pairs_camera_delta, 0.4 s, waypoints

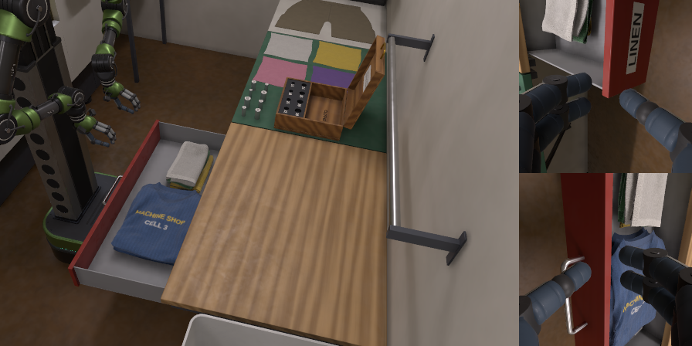R -613 -128 1813, 65 56 51, 75 -43 -50, 23, tips 0 -21 145, 12 19 146, -12 19 146. L -558 -284 1972, 63 66 41, -73 33 60, 23, tips 0 20 145, 12 -20 146, -12 -19 147. Base. Camera 2128, 9 -70 -71

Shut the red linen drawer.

R: position x=+0 y=+21 z=+23 rotation rx=-0.1 ry=+2.8 rz=-0.9 grip=-9 thumb thumb_x=+0 thumb_y=+6 thumb_z=+0 index index_x=+0 index_y=-6 index_z=+0 middle middle_x=+0 middle_y=-5 middle_z=+0 | L: position x=+1 y=+0 z=+0 rotation rx=+0.0 ry=-0.1 rz=+0.1 grip=-1 index index_x=+0 index_y=+0 index_z=+0 middle middle_x=+0 middle_y=+0 middle_z=+0
